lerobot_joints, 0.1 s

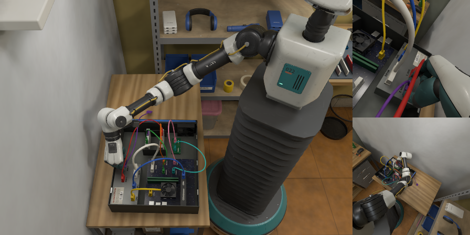R joints 24 42 67 70 -75 -45, 480 -467 106, -8 13 -99, 87 49 -1, 10, tips 14 29 125, 15 63 126, 7 45 62, -10 43 56, -22 42 51. Torso joints 446. Base. Camera 864 9 1215, -51 -30 -81, -51 86 0
{"j1.pos": 23.6, "j2.pos": 42.2, "j3.pos": 66.7, "j4.pos": 69.9, "j5.pos": -75.2, "j6.pos": -44.5, "grip.pos": 10, "thumb_x.pos": 14.5, "thumb_y.pos": 29.4, "thumb_z.pos": 124.6, "index_x.pos": 15.1, "index_y.pos": 63.0, "index_z.pos": 125.8, "middle_x.pos": 7.0, "middle_y.pos": 45.1, "middle_z.pos": 62.2, "ring_x.pos": -10.1, "ring_y.pos": 43.2, "ring_z.pos": 56.0, "little_x.pos": -21.9, "little_y.pos": 42.3, "little_z.pos": 51.2, "t1.pos": 445.5, "forward.pos": 0.0, "left.pos": 0.0, "turn_left.pos": 0.0}

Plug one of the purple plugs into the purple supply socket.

{"j1.pos": 24.8, "j2.pos": 41.7, "j3.pos": 64.3, "j4.pos": 69.4, "j5.pos": -75.3, "j6.pos": -46.1, "grip.pos": 0, "thumb_x.pos": 16.5, "thumb_y.pos": 48.9, "thumb_z.pos": 119.1, "index_x.pos": 18.2, "index_y.pos": 44.0, "index_z.pos": 119.3, "middle_x.pos": 6.9, "middle_y.pos": 45.2, "middle_z.pos": 62.2, "ring_x.pos": -10.2, "ring_y.pos": 43.4, "ring_z.pos": 55.8, "little_x.pos": -21.5, "little_y.pos": 42.3, "little_z.pos": 51.2, "t1.pos": 445.4, "forward.pos": 0.1, "left.pos": -0.1, "turn_left.pos": 0.0}
